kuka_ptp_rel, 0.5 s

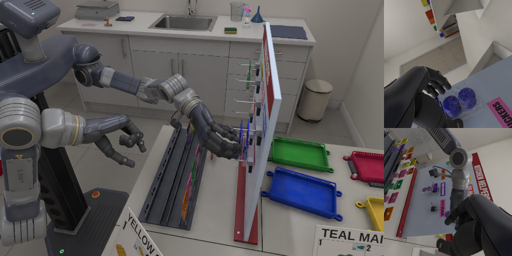R joints 54 82 -18 87 88 -102 -53, 497 -320 383, 60 0 -80, 30 93 23, 16, tips 15 25 125, 15 68 126, 7 44 74, -10 41 66, -21 39 60. L joints -17 88 -47 42 38 -43 -66, 720 -194 344, 95 0 -30, 2 100 6, 57, tips 16 -11 125, 21 -83 125, 4 -82 126, -13 -81 121, -28 -78 109. Torso joints 451. Base. Camera 705 -726 788, -15 78 -60, 98 18 0

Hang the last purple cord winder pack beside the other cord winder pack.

R: GRIP(15.9)
L: PTP_REL {A1 0.42, A2 -0.41, A3 -0.15, A4 1.67, A5 -0.70, A6 -0.78, A7 1.09}
L: GRIP(63.3)
L: SET_thumb({thumb_x -1.1, thumb_y 1.0, thumb_z 0.0})
L: SET_index({index_x 0.0, index_y -1.8, index_z 0.0})
L: SET_middle({middle_x 0.0, middle_y -2.5, middle_z 0.0})
L: SET_ring({ring_x 0.0, ring_y -3.5, ring_z 0.0})
L: SET_little({little_x 0.0, little_y -9.1, little_z 0.1})
